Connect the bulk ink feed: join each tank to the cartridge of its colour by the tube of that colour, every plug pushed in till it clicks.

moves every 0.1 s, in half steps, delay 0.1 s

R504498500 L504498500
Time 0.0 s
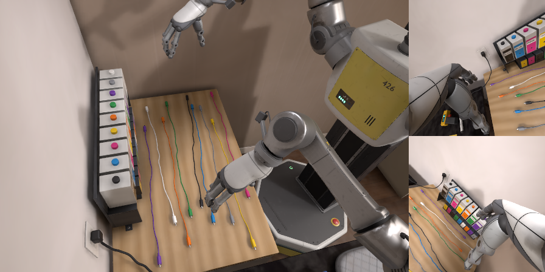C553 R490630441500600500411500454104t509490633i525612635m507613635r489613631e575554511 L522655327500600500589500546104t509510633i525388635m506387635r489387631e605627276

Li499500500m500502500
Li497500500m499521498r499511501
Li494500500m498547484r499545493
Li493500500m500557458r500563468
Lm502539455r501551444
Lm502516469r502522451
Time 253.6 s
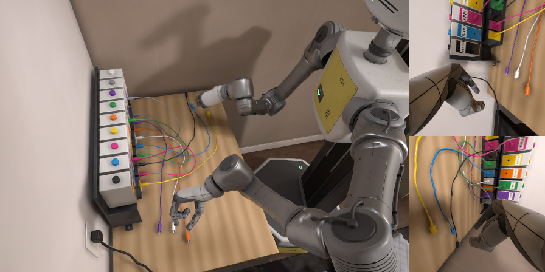C553 R508711465473564572411513456012t515531634i516571636m507547580r489544571e593727480 L491698320481575436596500471011t515469634i516430636m506453580r489457571e570615283

R540548516474528510500e562520505
R535542513479522509500e545512525
R519526507e521504523
R508508503496504501500
hold
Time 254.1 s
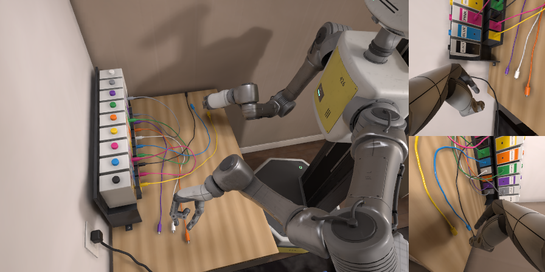C553 R516721467481574564404500471012t515531634i516571636m507547580r489544571e606732482 L491698320481575436596500471011t515469634i516430636m506453580r489457571e570614283

hold
R502526500514500504500e497498538
R502554498527500508500e504498559
R502572500535500511500e513500550
R504568499531500508500e516500529
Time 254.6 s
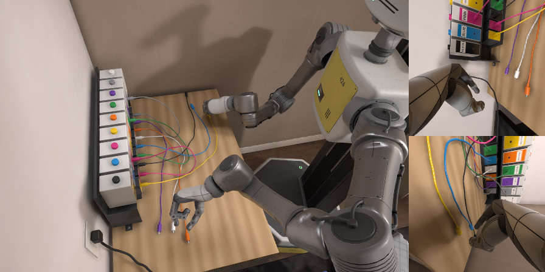C553 R516728467479565573404500472012t515531634i516571636m507547580r489544571e606731488 L491698320481575436596500471011t515469634i516430636m506453580r489457571e570615283

R504558499521500505500e514502516
R502542500
R502524502
R502508500
hold
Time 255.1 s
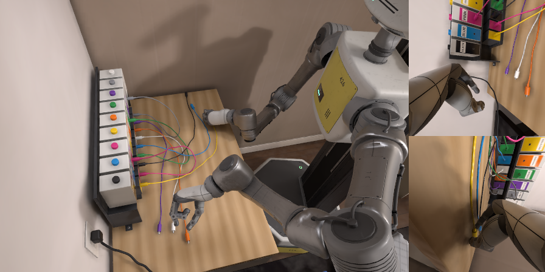C553 R516739467477554581404500473012t515531634i516571636m507547580r489544571e610732492 L491698320481575436596500471011t515469634i516430636m506453580r489457571e570615283

R502500500500498500500i500499499
hold
R502500502t500502500i500496500
Rt501505500
R502502502i501495500
Rt501504500i501493499
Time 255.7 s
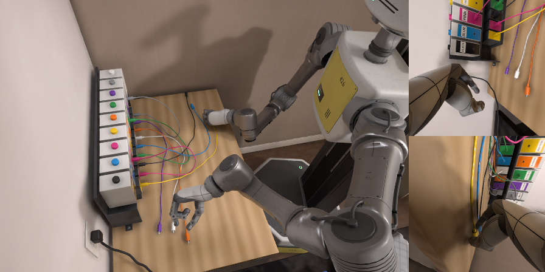C553 R516739467476554581404500472009t516533634i516570636m507547580r489544571e610732492 L491698320481575436596500471011t515469634i516430636m506453580r489457571e570615283

Rt501505500i501492499
hold
Rt501506500i501493500
Rt501507499i501493499
R502500502t501506499i501495499
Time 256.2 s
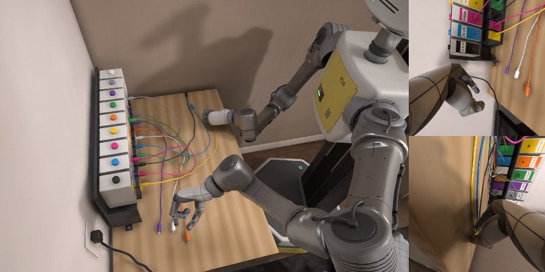C553 R516739467476554581404500472004t516536635i517565636m507547580r489544571e610732492 L491698320481575436596500471011t515469634i516430636m506453580r489457571e570615283

R500490502t501513496i502486495m500500499r500500499
R498474500t502523491i504477490m500500496r500500497
R497450495500498500500t503527489i505474488
R495434491502492500500t502519493i503482493m500500497r500500497
R492418489504482499500t501514495i502486495m500500497r500500497
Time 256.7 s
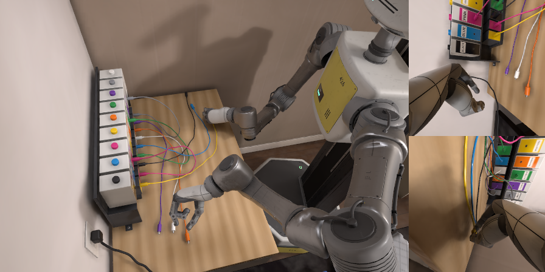C553 R515736466476554581404500472000t516538635i517562636m507547577r489544569e608732491 L491698320481575436596500471011t515469634i516430636m506453580r489457571e570615283

R490406484507472497500t501515495m500500497r500500497e454486512
R487402478507466495500t502517494i503484494m500500497r500500497e444482512
R484408471507464495500t502520493i503482493m500500497r500501497e440478508
R477422460509464495500t502522492i504479492m500500497r500501497
R475434452509462495500t503525491i505476490m500500497r500501497
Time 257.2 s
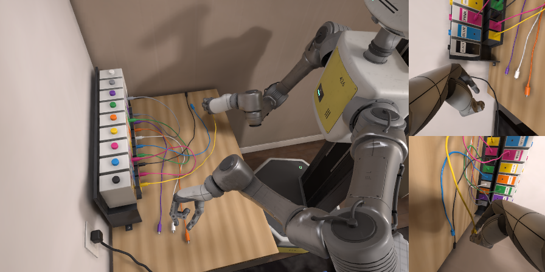C553 R511712461459551575414505449001t516538635i517562636m507548572r489544564e597728492 L491698320481575436596500471011t515469634i516430636m506453580r489457571e570615283

R470450443509462495500t503527489i504474488m500500497
R468460439507462497500t504530487i506471486m500501498r500501498e435470503
R467470437507462497500t504530487m500501498e436466507
R465476436507462495500t503529487r500501499
R465484436507462495500t503529487
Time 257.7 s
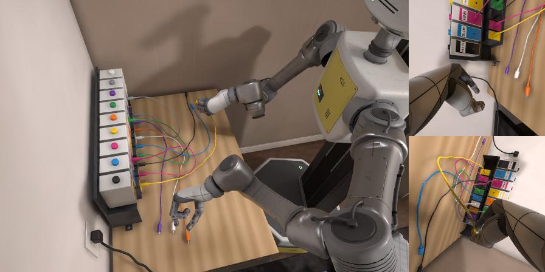C553 R502699445438548562436513425000t517539634i517562636m507549568r489546560e581721492 L491698320481575436596500471011t515469634i516430636m506453580r489457571e570615283

R465488434507462495500t503529487
R465490434507462495500t503529488
R463492436507462495500t503529488
R461494436507460495500t503529488
R457496435507460495500t503529487
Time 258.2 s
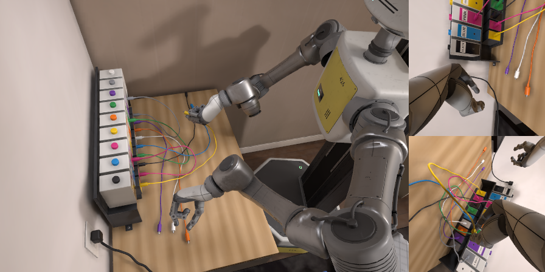C553 R492696427423547542464522409001t517539634i517562636m507549568r489546560e569713490 L491698320481575436596500471011t515469634i516430636m506453580r489457571e570615283

R453498433507460495500t503529487
R451498434507462495500t503529488e443446504
R443502435507462495500t503529488e441438504
R434506438505462495500t503529488
R423514449505462495500t503529488
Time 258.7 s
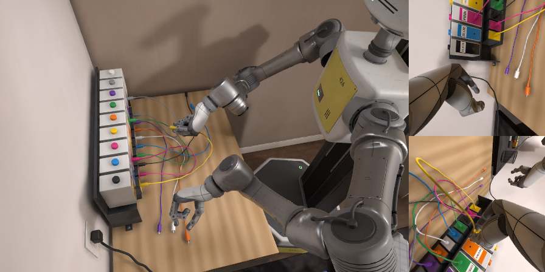C553 R479696409414548518497531405001t517539634i517562636m507549568r489546560e556701490 L491698320481575436596500471011t515469634i516430636m506453580r489457571e570615283

R413522461505464495500t503529487
R411526475503476496500t503529487
R415524484500488498500t503529488
R431518488t503529488
R447510490t503529488
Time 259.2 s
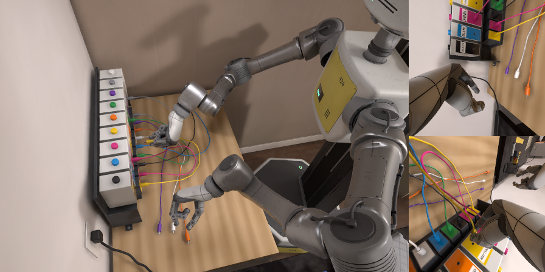C553 R457701398414551500520535408001t517539634i517562636m507549568r489546560e545687486 L491698320481575436596500471011t515469634i516430636m506453580r489457571e570614283

R470506496t503529488
Rt503529488
Rt503526490i505474489
Rt501518494i503482493r500501500
R502498502t501514496i502486495
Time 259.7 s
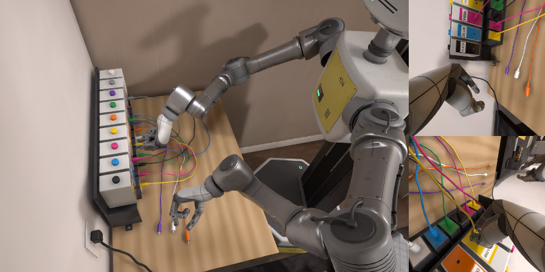C553 R450703396414551499521534408001t517538634i517562636m507549568r489546560e542684482 L491698320481575436596500471011t515469634i516430636m506453580r489457571e570614282

R498496500500498500500t501515496
R494496497t501515495
R494496497t502515495
R496496499t502515495
R494496501t501515495
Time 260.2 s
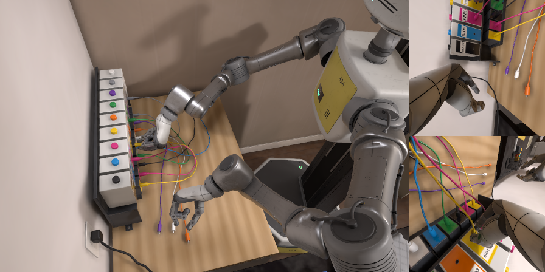C553 R449703395414551498522534409002t516538635i517562636m507549568r489547560e542683481 L491698320481575436596500471011t515469634i516430636m506453580r489457571e570614282

R492498501t501515495
R490498499t501515495
R490498501t502516494i503484494
Rt502519494i503481493
Rt502522492i504479491
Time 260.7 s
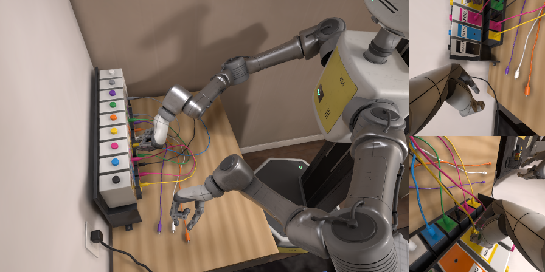C553 R447702395414551499522534409001t516538635i517562636m507549568r489547560e541681480 L491698320481575436596500471011t515469634i516430636m506453580r489457571e570614283

R493498503t503525491i505476490
Rt503527489i505474488
Rt504530487i506472486
R492498503t504536483i507466482
R490498503t504537482i507465481
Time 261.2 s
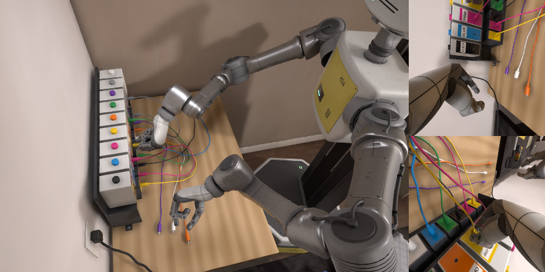C553 R447702395414551499522534409001t517538634i517561636m507549568r489547560e541681480 L491698320481575436596500471011t515469634i516430636m506453580r489457571e570614283

R486498502t504537483
R482498501t504536483
R482498501t505536483
R480500501t505537482
R479500503t505536482
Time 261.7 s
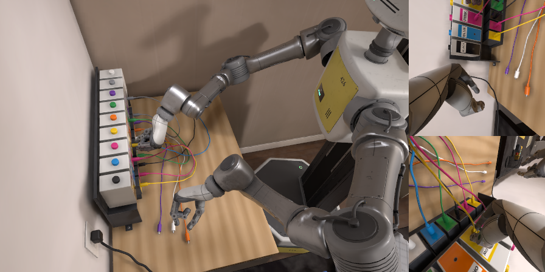C553 R446702395414552499522534409000t517539634i518562636m507549568r489547560e540680479 L492698320480575436596501471011t515469634i516430636m506453580r489457571e570614283

R479502503t505536482
Rt505536483
R481502503t505536483
Rt505536483
R493500503t502519493i503481492
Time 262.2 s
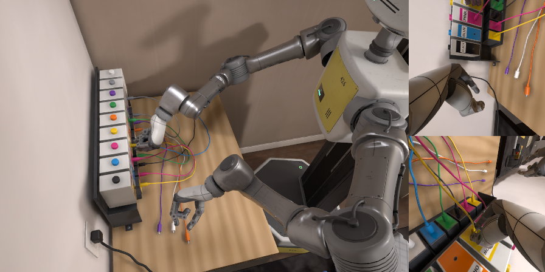C553 R445702394414552498522534409000t517539634i518562636m507549568r489547560e540679478 L491698320481575436596500471011t515469634i516430636m506453580r489457571e570615283

R504500503t500501500i500500501
R508500503t500499500i499500500
Ri499500500
Rt500500499i500500499
Ri500501499
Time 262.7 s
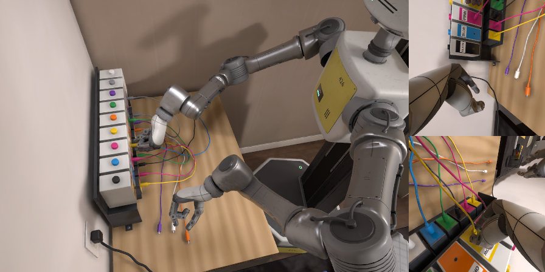C553 R445702394414551499522534409004t516536635i517564636m507549568r489547560e540680479 L491698320481575436596500471011t515469634i516430636m506453580r489457571e570614283

R508498503t500497499i500505499m500500501
R517500507t499496500i499506499m500500502r500498505
R523500507i499504500m500498507r500497507
R525502510t500499500i499501500m500499505r500497507
R521502507i500499500m499499507r500499506
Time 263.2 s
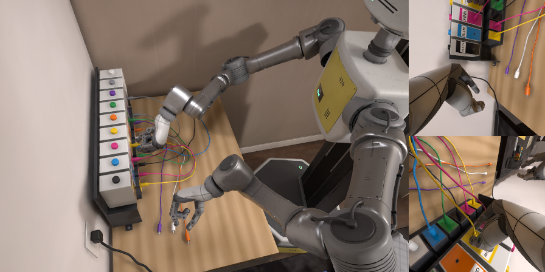C553 R448703395414551499522534409010t516532634i517570635m507547572r489544566e541682481 L491698320481575436596500471011t515469634i516430636m506453580r489457571e570614282

Rt500501500m499500506
Ri500499500m500500506r500500503
Rm500500502
Rm500500501
Rt500502500i500498500m500500501
Rt501504500i500496500
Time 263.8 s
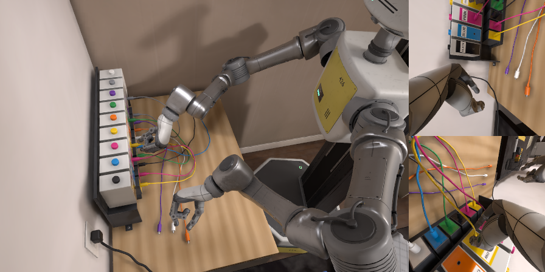C553 R450703396414551499522534409008t516533634i517569635m507547580r489544571e542684482 L491698320481575436596500471011t515469634i516430636m506453580r489457571e570614282

Ri500495500
Rt500504500i500495500
Rt500503500i500495500
Rt501503500i501495500
Rt501503500i501495500
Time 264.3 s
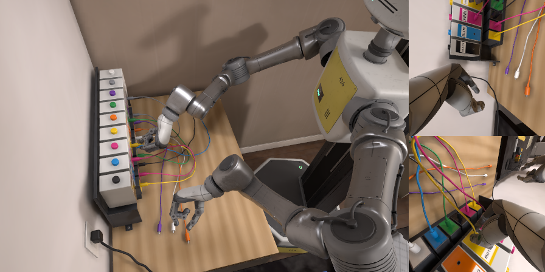C553 R450703396414551499522534409000t517539634i517561636m507547580r489544571e542684482 L491698320481575436596500471011t515469634i516430636m506453580r489457571e570614282

Rt501503500i501495500
Rt501503500i501495499
Rt500501500i500497499
Rt501505499i501493498m500500499r500500499
Rt501507498i501491497m500500496r500500497
hold
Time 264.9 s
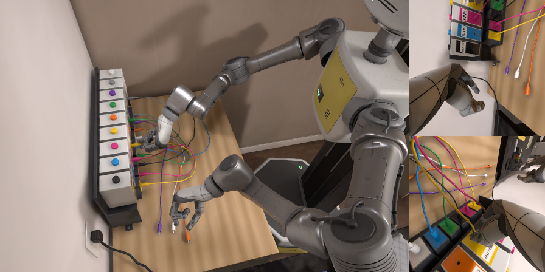C553 R450703396414551499522534409000t517541635i518558636m507547580r489544571e542684482 L491698320481575436596500471011t515469634i516430636m506453580r489457571e570614282

Rt501507498i501491497m500500496r500500497
Rm500500497r500500497
Rt501508497m500500497r500500497
Rt501508497m500500497r500500497
Rt501508498i502491497m500500497r500501497
Rt501509498m500500497r500501497
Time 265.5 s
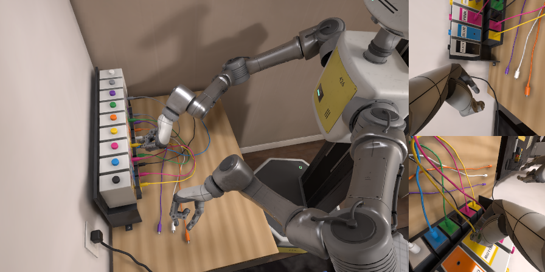C553 R450703396414551499522534409000t517541634i518557636m507547574r489544566e542684482 L491698320481575436596500471011t515469634i516430636m506453580r489457571e570614283

Rt501509498m500501497
Ri501490497r500501498
R502498502t501508497
Rt501509497r500501499
Rt501512496i502488496m500501499
